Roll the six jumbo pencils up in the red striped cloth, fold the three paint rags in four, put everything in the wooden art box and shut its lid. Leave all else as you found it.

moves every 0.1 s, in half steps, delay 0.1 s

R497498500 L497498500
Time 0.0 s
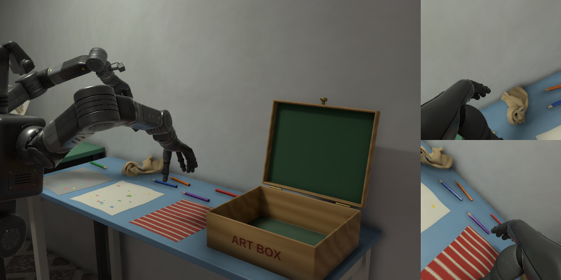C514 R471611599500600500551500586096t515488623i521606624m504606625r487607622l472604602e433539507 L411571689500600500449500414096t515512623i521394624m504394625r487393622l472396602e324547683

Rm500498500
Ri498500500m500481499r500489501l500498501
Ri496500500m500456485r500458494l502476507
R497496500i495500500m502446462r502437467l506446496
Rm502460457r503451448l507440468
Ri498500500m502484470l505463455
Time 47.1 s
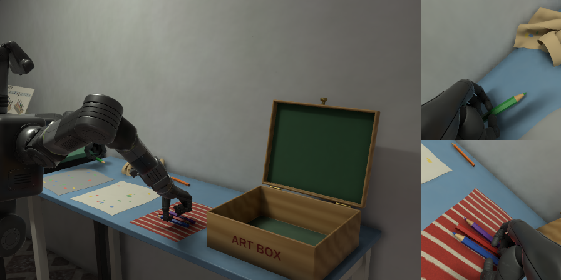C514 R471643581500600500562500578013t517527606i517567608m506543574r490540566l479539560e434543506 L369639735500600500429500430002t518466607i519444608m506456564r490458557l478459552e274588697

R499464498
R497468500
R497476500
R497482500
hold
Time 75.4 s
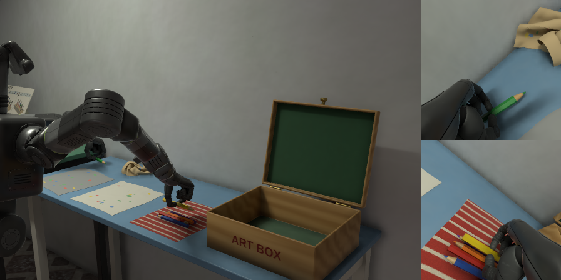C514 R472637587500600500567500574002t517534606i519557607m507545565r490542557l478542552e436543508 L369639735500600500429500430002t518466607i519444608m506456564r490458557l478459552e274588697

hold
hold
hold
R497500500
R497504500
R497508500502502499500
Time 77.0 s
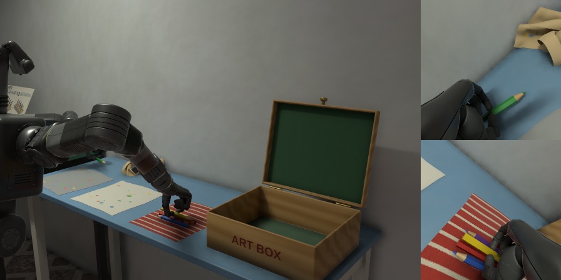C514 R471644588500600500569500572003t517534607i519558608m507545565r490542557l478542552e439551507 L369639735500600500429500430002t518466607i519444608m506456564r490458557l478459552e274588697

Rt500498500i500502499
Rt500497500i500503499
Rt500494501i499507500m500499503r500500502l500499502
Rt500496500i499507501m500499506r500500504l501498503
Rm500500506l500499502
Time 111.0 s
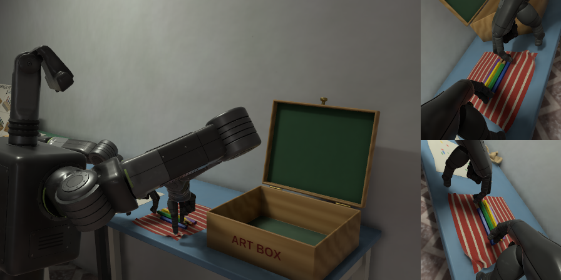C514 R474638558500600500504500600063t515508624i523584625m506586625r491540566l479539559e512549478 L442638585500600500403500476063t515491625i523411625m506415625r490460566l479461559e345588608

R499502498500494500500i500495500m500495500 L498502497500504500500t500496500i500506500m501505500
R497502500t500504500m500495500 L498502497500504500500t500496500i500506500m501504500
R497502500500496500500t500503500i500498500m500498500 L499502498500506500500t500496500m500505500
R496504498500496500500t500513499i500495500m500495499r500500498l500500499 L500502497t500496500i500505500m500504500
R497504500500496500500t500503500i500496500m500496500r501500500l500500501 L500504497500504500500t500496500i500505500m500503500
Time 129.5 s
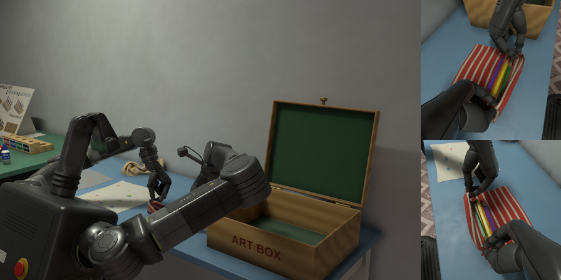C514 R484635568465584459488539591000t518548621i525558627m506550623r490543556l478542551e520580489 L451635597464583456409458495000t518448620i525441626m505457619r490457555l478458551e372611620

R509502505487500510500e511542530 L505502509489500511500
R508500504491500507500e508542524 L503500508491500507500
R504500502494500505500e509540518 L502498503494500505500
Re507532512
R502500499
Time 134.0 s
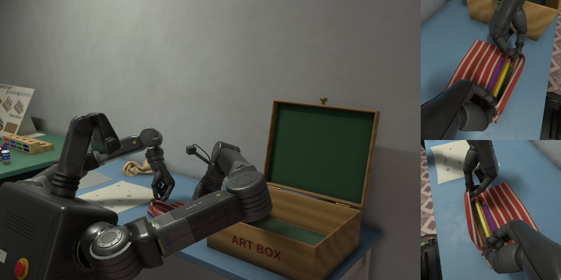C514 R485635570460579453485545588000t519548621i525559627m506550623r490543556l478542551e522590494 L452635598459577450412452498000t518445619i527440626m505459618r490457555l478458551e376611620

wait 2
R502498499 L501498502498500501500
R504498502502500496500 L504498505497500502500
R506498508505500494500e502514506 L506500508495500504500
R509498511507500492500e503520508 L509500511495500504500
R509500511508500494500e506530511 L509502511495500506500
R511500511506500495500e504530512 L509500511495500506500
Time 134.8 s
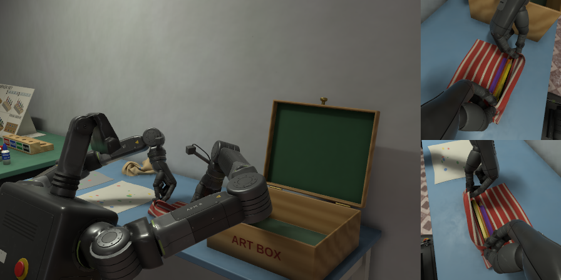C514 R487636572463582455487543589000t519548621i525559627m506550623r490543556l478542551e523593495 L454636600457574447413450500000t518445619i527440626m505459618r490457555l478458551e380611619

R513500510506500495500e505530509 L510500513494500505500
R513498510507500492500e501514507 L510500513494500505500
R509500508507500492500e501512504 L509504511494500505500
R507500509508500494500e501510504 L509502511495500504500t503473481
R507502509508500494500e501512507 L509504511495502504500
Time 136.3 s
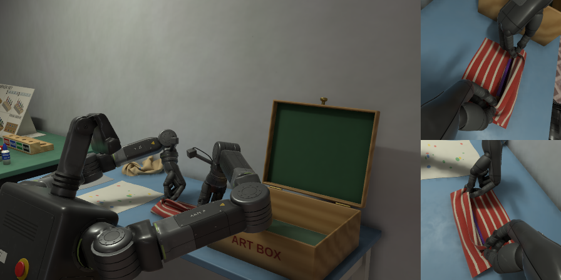C514 R493637578472590467491532594000t519548621i525559627m506550623r490543556l478542551e524598496 L460637607451564441418442505000t518445619i526440627m505459618r490457555l478458551e391611616

hold
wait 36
R500498500 L499498498502500499500
R501500502502500499500e496484501 L500500500502500496500
R501504504504498495500 L502504503504500495500
R499504506505498494500 L502504503505500494500
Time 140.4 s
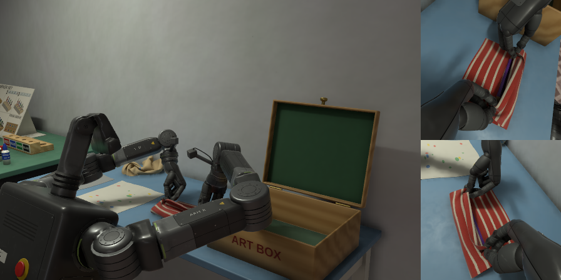C514 R493638579473591468491531595000t519548621i525559627m506550623r490543556l478542551e523595495 L460638607452566442417444505000t518445619i527440627m505459619r490457555l478458551e390611616

R498506504505498496500 L502506503506500495500
R500504503505498496500 L502504503505500496500
R500502503e502518506 L502502503503500498500
R500500503503500498500m498485490e503526508 L501500502503500498500t503471480i491529487
Rt501523487i495480491m499491494r500499502l500500501e501514507 L500500500t501482489i493522491m500501499r500501502l500501501
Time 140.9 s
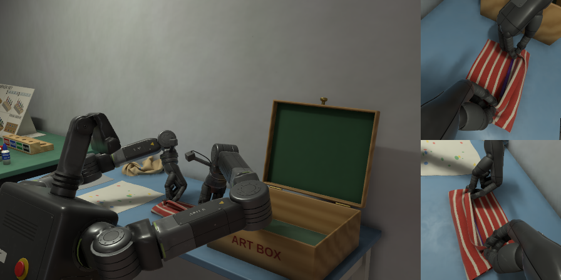C514 R493639580476592470491529595000t519548621i525559627m506550623r490543556l478542551e524596495 L461639608454569444416446503000t518445619i527440627m505460619r490457555l478458551e390612616

R500498500t498501498i498494496m500504499r500499504l500499503 L500498500t498506500i496507496m501487504r500501504l501502505
Rt497483503i500504498m500513502r500497507l501497506 Lt497523505i498498498m501478506r500502508l500501505
Rt497480504i501504499m501515503r500498507l501498506 Lt498527505i499497498r500501505l501502507
R500500500t496479504i500506500m501513503r500499505 Lt496530506m501475508
Rt499492501i500503500m500504501 Lt497516502m500487503r500500502
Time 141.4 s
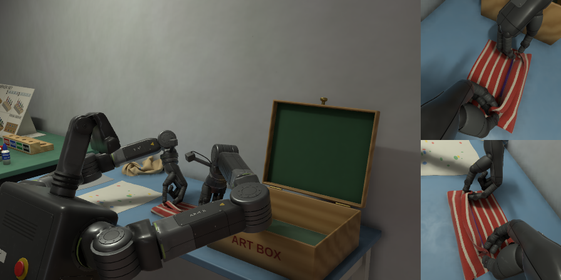C514 R494639581476593471491528596020t515530625i524564625m506565625r490540564l479539558e524598496 L462640608454569444416447502018t515470624i523436625m506437625r490459563l479461558e390611616

Rt500499500r500500502l500500502 Lt499502500m500497500
Rm500498500 Lt500496500m500503499r500500502
Rt500502500 Lr500500502
Lm500502500
hold
hold
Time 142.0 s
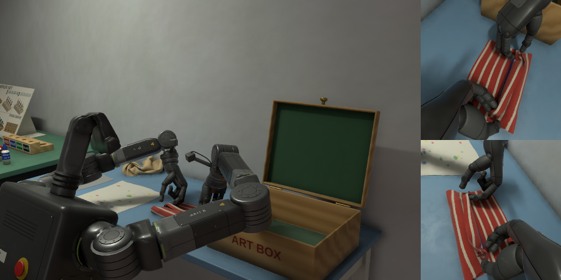C514 R494639581476593471491528596020t515529625i524565625m506564626r490540566l478539560e524598496 L462640608454569444416447502021t515471625i523435625m506435625r490459566l479461559e390611616

hold
R498490497502500499500 L498490497502500496500
R495482496503500498500 L496482498505500494500
R495472496505500496500 L495470496511500491500
R496468495506500495500 L494464495514500489500
R494468492508500494500 L493464491516500488500
R490472487508500494500 L490470487516500485500
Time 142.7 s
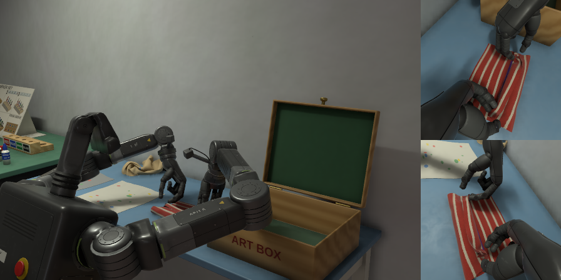C514 R493635581479594473492526596020t515529625i524565625m506564626r490540566l478539560e524596494 L461635608458575449413451499021t515471625i523435625m506435625r490459566l479461559e387609617

R483478485508500494500 L487476480518500484500
R478482482506500495500 L483482475519498482500
R474486480508500494500 L482486471521500484500
R473490478508500494500 L483490468521500484500e458492508
R470494478508500494500 L481492466519500482500
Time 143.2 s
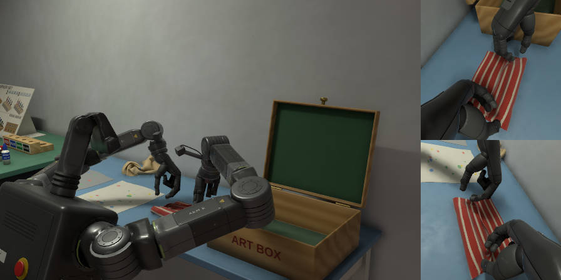C514 R489630577484597480493519598020t515529625i524565625m506564626r490540566l478539560e524592490 L458631604470587462407464492021t515471625i523435625m506435625r490459566l479461559e377607619

R473498478505500494500 L483496468521500481500
R471502479505500494500 L483500468521500481500
R471506479506500495500 L484504467521500484500
R474506480506500495500 L484506469519500485500
R479506483506500495500 L486506473516500488500
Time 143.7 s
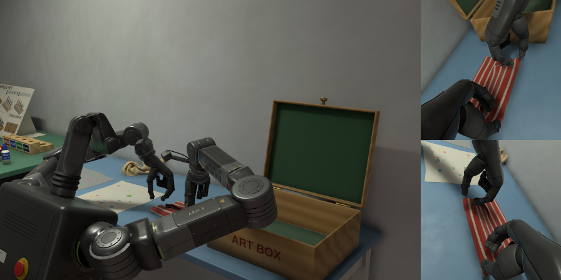C514 R482631572489598486494513599020t515529625i524565625m506564626r490540566l478539560e525590484 L455631596485597481403482487021t515471625i523435625m506435625r490459566l479461559e366606620

R482506486505500496500 L488504479511500489500
R488504491 L492504483507500492500
R494500495 L495502491505500496500
hold
hold
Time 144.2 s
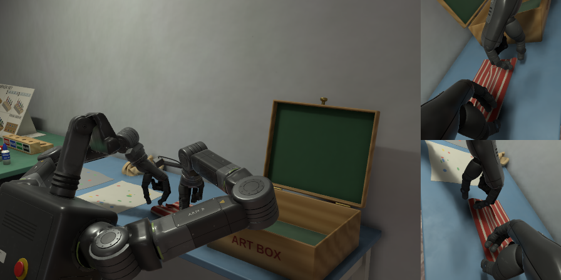C514 R479632570491599489494511599020t515529625i524565625m506564626r490540566l478539560e525590483 L453633592491599489402490485021t515471625i523435625m506435625r490459566l479461559e363606620

R499498498
hold
R500498500502500499500 L500498500
R502500506 L505498504502500499500
R507500512503500498500 L510500510503500498500
R512502519503500498500 L514500515503500498500
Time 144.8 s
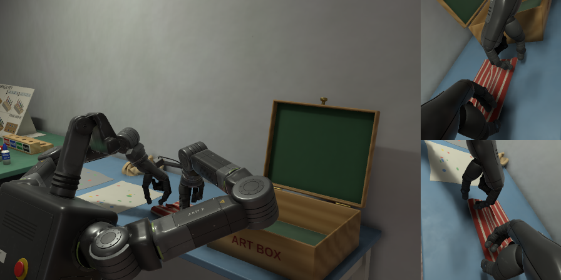C514 R480633571492599490494510599020t515529625i524565625m506564626r490540566l478539560e525590484 L454633593492599490402491485021t515471625i523435625m506435625r490459566l479461559e364607620

R514502522505500496500 L516502518503500498500
R514502525505500496500 L518502519505500496500
R514502525505500496500e501512514 L519502518505500496500
R516502523505500496500 L518502516505500496500
R513506520505500496500 L517506515505500496500
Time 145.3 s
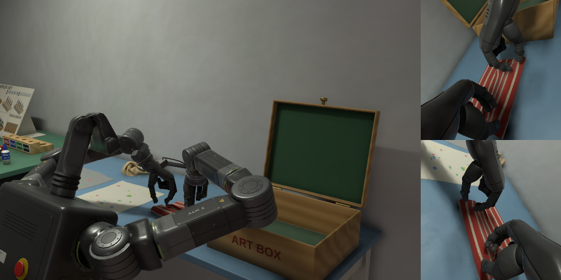C514 R484634577495600493495507600020t515529625i524565625m506564626r490540566l478539560e525591487 L459634598494600493401493485021t515471625i523435625m506435625r490459566l479461559e366608621

R511508517 L513510513
R507514512 L507514509
R507518509 L506518508
R505518506 L504516505
R502512503 L502512503
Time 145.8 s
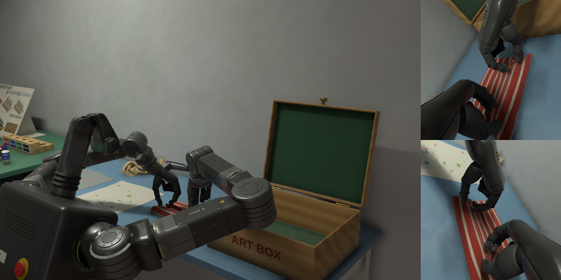C514 R486638581496600494495505600020t515529625i524565625m506564626r490540566l478539560e525593488 L462638601495600494401494485021t515471625i523435625m506435625r490459566l479461559e367610621

R500506500
L499502498
hold
L499498498
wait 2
R498498497 L498498497
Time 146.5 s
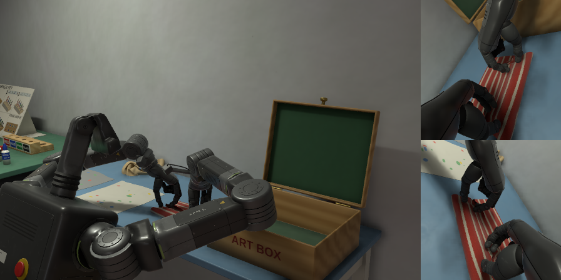C514 R486639581496600495495505600020t515529625i524565625m506564626r490540566l478539560e525593489 L462639601495600494401495485021t515471625i523435625m506435625r490459566l479461559e367611621

R496496495 L495496494
R494496492502502499500 L493496491
R491496489 L491496489
R490496487 L491496489
R490496487 L490496490
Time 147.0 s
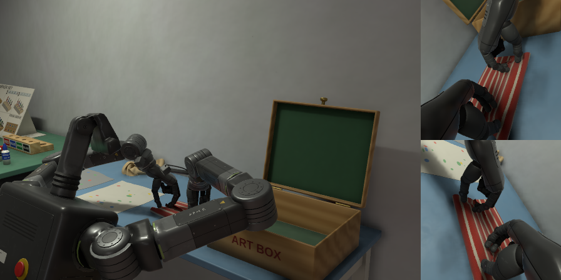C514 R485639579496600495496505600020t515529625i524565625m506564626r490540566l478539560e525593487 L460639600495600495401495485021t515471625i523435625m506435625r490459566l479461559e366610621

R489498489 L489496489
R490498490 L490498487e490492500
R491498489e502508499 L490498487e494494499
R490498487i500500501 L491498489
R490500487 L491500489
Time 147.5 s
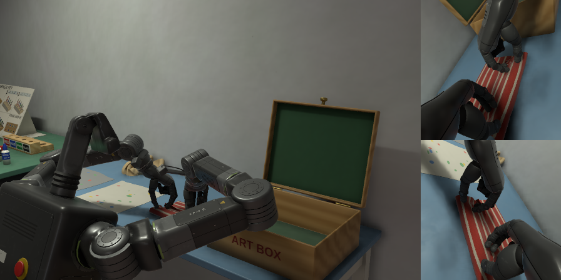C514 R483638577496600495496504600020t515529625i524565625m506564626r490540566l478539560e525592486 L458638597496600495401495485021t515471625i523435625m506435625r490459566l479461559e364609621

R491500489 L491500489
R490498487i500499500 L490498487
R490498487 L490498487
R490498487 L490498487
R491500489 L489500489
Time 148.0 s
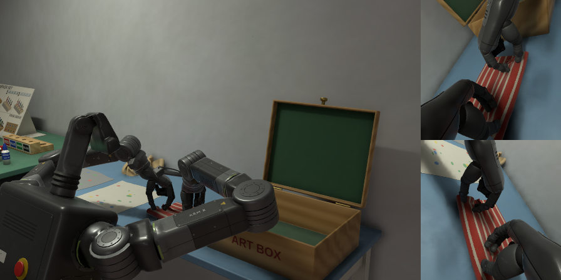C514 R481639574496600495496504600020t515529625i524564626m506564626r490540566l478539560e526592485 L456639594496600495401495485021t515471625i523435625m506435625r490459566l479461559e363609621

R490500490 L489498489
R490500490i500499499 L491498489i501501501
R490498487 L491498489
R491498489 L493498491
R494498492i500501500 L494498492i500500499
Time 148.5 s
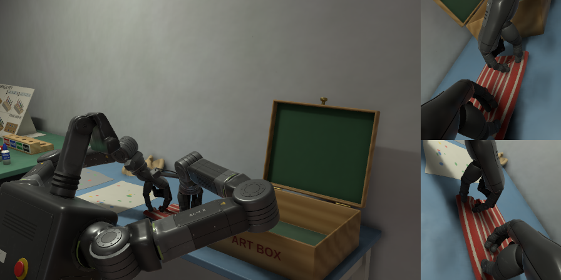C514 R479639572496600495496505600020t515529625i524563625m506564626r490540566l478539560e526592484 L454639592495600495401495485021t515471625i524436626m506435625r490459566l479461559e362609621

R496498495 L495498494
R498498497 Li499500499
hold
Ri500500501
hold
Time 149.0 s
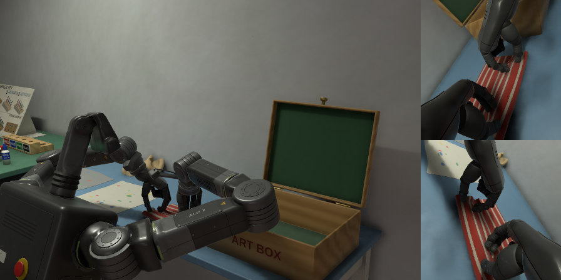C514 R478639571496600495496505600020t515529625i524564625m506564626r490540566l478539560e526592483 L454639591495600495401495485020t515471625i523436625m506435625r490459566l479461559e361609621

hold
hold
R501484494 L498486501i500499501
R503470490 L498474501t500502500i500497501m500498500
R507450487e500492487 L500462503500498500500
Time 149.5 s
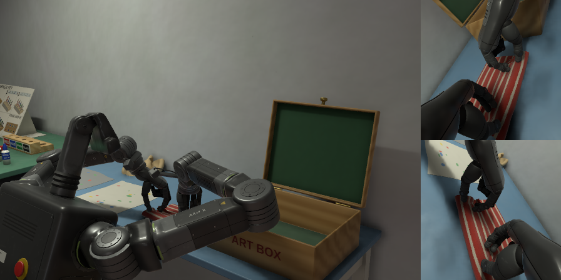C514 R479636571496600495496504600020t515529625i524564626m506564626r490540566l478539560e525590482 L454637592495600494401495485022t515471625i523435626m506435625r490459566l479461559e362608621

R510442480 L503460500500494500500
R515438473500504500500 L508470501497488502500t501503500i500498500m500497500
R517442466502506499500 L513482500496484505500t501501500m500499500
R519446460503508498500 L516492501496482505500t500503500i500497500m500497500
R521446458503508498500 L517492499496480505500t500501500i500499500m500499500
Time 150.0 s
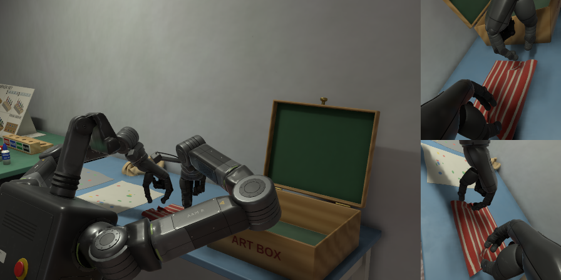C514 R482624565496600496498504600020t515529625i524564626m506564626r490540566l478539560e525587477 L455631592494599492403492477027t515474625i523432626m506432625r490459566l479461559e365605620

R520446457503508498500 L516496498496480505500t500504500i500497500m500496500
R521446458502508496500e498492461 L516496498498480507500t500501500i500499500m500499500
R524448459502508496500e499498463 L518498496499480506500t500504500i500497500m500497500
R528452458503508498500t500498500i500502500m500502500e499504463 L519500495499480506500t500501500i500499500m500499500
R532458457502508499500t500495500i500505500m500505500 L519504495499480506500t500504500i500497500m500497500
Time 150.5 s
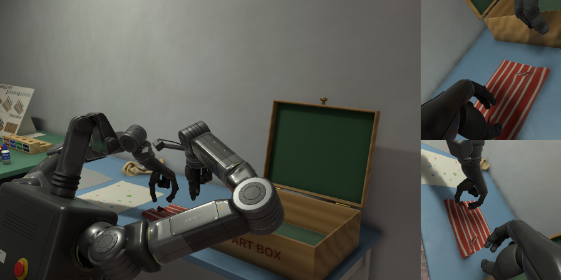C514 R488611555499600499506501600020t515529625i524564626m506564626r490540566l478539560e525585465 L460630592491599488409487460035t515478625i523428626m506428625r490459566l479461559e372602619

R535462457500508500500t500498500i500501500m500502500 L521502494499480506500t500501500i500499500m500499500
R540464456499508498500t500494500i500505500m500505500 L519502492499480506500t500503500i500497500m500497500
R540468456499508498500t500499500i500501500m500501500 L519504492498480507500t500501500i500499500m500499500
R539472459500508500500t500494500i500507500m500506500 L519504492498480507500t500503500i500497500m500497500
R534478466500506500500t500499500i500501500m500501500 L519502495499482506500t500501500i500499500m500499500e533484487
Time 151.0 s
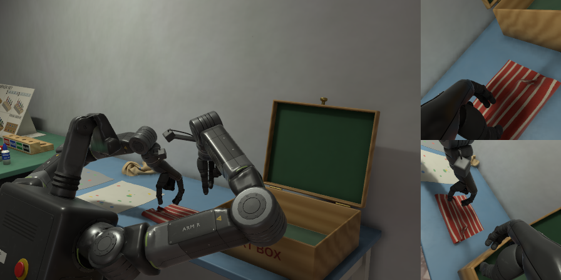C514 R498602544499600500513500599031t515524625i524569626m506570626r490540566l478539560e524586455 L465632590487598485418481445040t515481625i523425626m506425626r490459566l479461559e381599617

R525482473500506500500t500494500i500506500m500506500 L518504494499482506500t500503500i500497500m500497500
R516486482t500492500i500507500m500507500 L518502494499480506500t500501500i500499500m500499500
R507492489t500493500 L518504494499480506500t500503500i500497500m500497500
R502496496 L519504495499480506500i500499500m500499500
R497496500499500498500 L516504495499482506500t500503500i500497500m500498500
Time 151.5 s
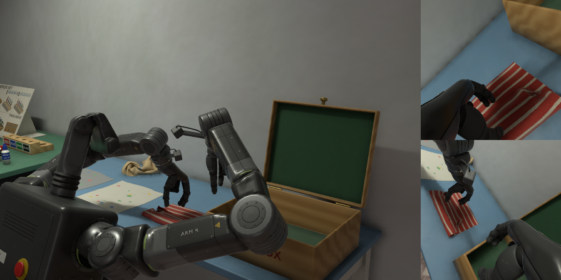C514 R504600539499600500516500599049t515515625i524579626m506579626r490540566l478539560e523587449 L471633589485597481431476432048t515484625i523422626m506422626r490459566l479461559e390596614

L514502495499484506500
L509500495500488503500m500498500
L508500497500492503500
hold
hold
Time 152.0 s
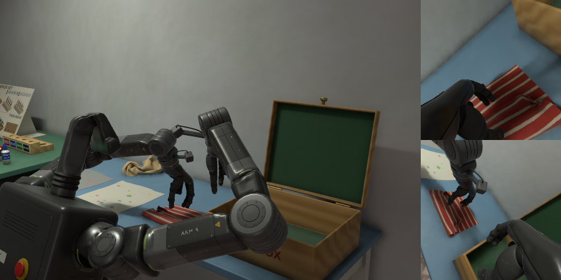C514 R504599539500600500516500599050t515515625i524579626m506579626r490540566l478539560e523587449 L474634588483596479439473426051t514486625i523420626m506420626r490459566l479461559e395595612

hold
R497498500
hold
R497498500
R496498501
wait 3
L497502500
L497506500
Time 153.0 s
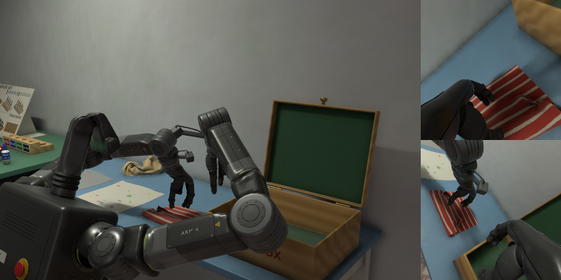C514 R504600539500600500516500599050t515515625i524579626m506579626r490540566l478539560e523587449 L474634588483596479439473426051t514486625i523420626m506420626r490459566l479461559e395595611

L497512500
L497514500
L497518500500498500500
R497498500 L496518501
L496516501
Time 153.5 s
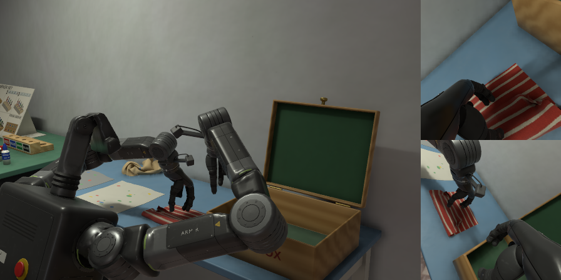C514 R504599539500600500516500599050t515515625i524579626m506579626r490540566l478539560e523587449 L474638588483596479439473425051t514486625i523420626m506420626r490459566l479461559e395597612

L497512500
L499510498
L498506501
L498502501
hold
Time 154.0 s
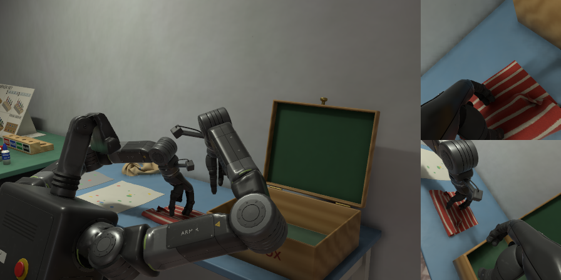C514 R504600539500600500516500599050t515515625i524579626m506579626r490540566l478539560e523587449 L474641588483596479439473425051t514486625i523420626m506420626r490459566l479461559e395598612

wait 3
L496500498
hold
L497500500
L497500500
hold
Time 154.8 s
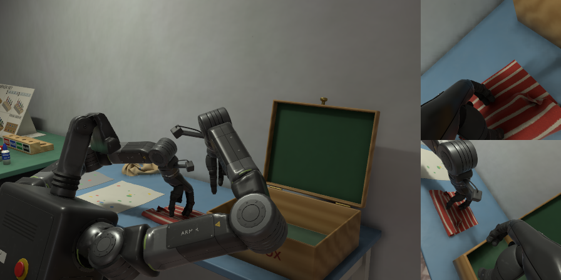C514 R504600539500600500516500599050t515515625i524579626m506579626r490540566l478539560e523587449 L474641588483596479439473425051t514486625i523420626m506420626r490459566l479461559e395599612

L497500500
L497500500
hold
Li500500499
hold
Lt501503500i501497500m500498500
L498498501
L500500503502502499500i500497500m500497500
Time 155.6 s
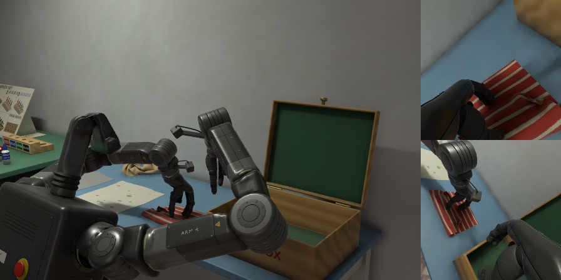C514 R504600539500600500516500599050t515515625i524579626m506579626r490540566l478539560e523587449 L474642588483596479439473425053t515487625i524419625m506419625r490459566l479461559e395599613

Lt500503500i500496500m500496500
L500500503503500498500i500495500m500496500
L501500504t500504500i500493500m500493500
L501500504502500499500t500502500
L501502504502500499500t500504500i500491500m500492500
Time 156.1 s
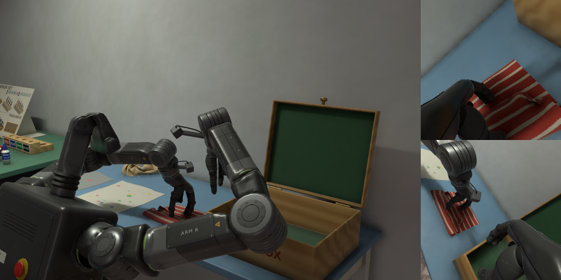C514 R504600539500600500516500599050t515515625i524579626m506579626r490540566l478539560e523587449 L474642589484597481439476425062t515492625i524415625m506414625r490459566l479461559e394599613

L501502504i500492500
L501502504502500499500t500504500i500490500m499492500
L501502504502500499500t500504500i500491499m499493500
L501502504502500499500t500504500i500491499m500493500
L501502504t500505500i500491499m500493500
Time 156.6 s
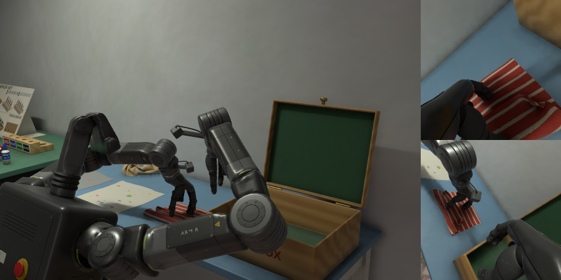C514 R504600539500600500516500599050t515515625i524579626m506579626r490540566l478539560e523587449 L475642590486598483438478425075t515497625i523407625m506406625r490459566l479461559e394599613

L501502504502500499500i501493499
Lt500504500i501494499m500493500
L500500503
L501500504500500500500t500503500i500501501m500492500
Li500504501
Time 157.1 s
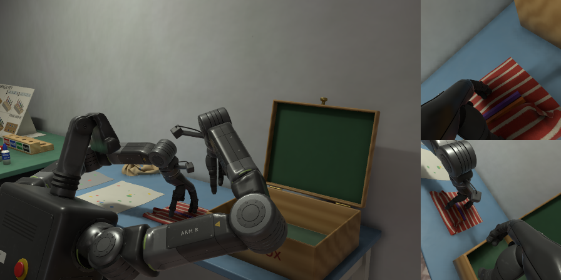C514 R504600539500600500516500599050t515515625i524579626m506579626r490540566l478539560e523587449 L476642591487598484438480424088t515503625i524397624m506401625r490459566l479461559e394599613

L501502504t500504500i500502501m500493500
L501502504500500500500
L501502504t500503499i500498500m501493500
L500502503502500499500i500498500
L500502503t500503499i500497500m501493500
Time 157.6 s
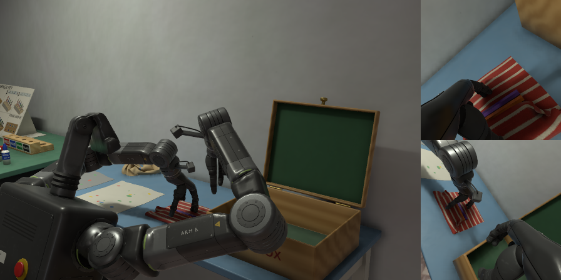C514 R504600539500600500516500599050t515515625i524579626m506579626r490540566l478539560e523587449 L477641592488598485438481424095t515507624i524399625m506396625r490459566l479461559e395599612

L501502504m500494500
hold
L500502503m500497500
Lm500498500
Lm500499500
Lm499500500
hold
Lm499501500
hold
